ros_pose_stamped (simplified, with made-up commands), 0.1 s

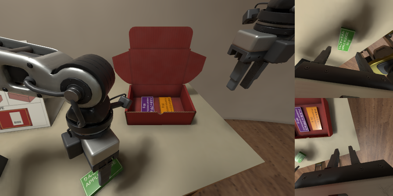R 327 -288 205, 1 0 -100, 0 -100 0, 30. L 244 88 86, -13 22 -97, -84 -54 0, 77. Base. Head -10 42. Camera 122 -14 378, 73 -13 -67, -17 -99 0
right_pose: {position: {x: 0.3266, y: -0.2885, z: 0.2049}, orientation: {x: 1.000, y: -0.001, z: 0.003, w: 0.002}}
right_gripper: {position: 0.0299}
left_pose: {position: {x: 0.2439, y: 0.0877, z: 0.0864}, orientation: {x: -0.869, y: 0.478, z: 0.111, w: 0.063}}
left_gripper: {position: 0.0770}
base: {forward: 0.0000, left: 0.0000, turn_left: 0.000}
head: {pan: -0.170, tilt: 0.731}

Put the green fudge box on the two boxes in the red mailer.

right_pose: {position: {x: 0.3267, y: -0.2884, z: 0.2049}, orientation: {x: 1.000, y: 0.000, z: 0.003, w: 0.002}}
left_pose: {position: {x: 0.2436, y: 0.0866, z: 0.0532}, orientation: {x: -0.874, y: 0.478, z: 0.075, w: 0.041}}
left_gripper: {position: 0.0746}
base: {forward: 0.0001, left: 0.0000, turn_left: 0.000}
